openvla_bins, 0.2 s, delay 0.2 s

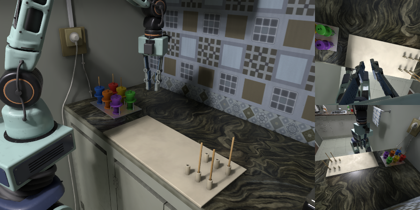R -18 -80 957, -2 91 42, 93 17 -32, 23. Base. Camera 560, 2 -91 -42

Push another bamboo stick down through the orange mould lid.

146 144 98 129 129 129 42 128 128 128
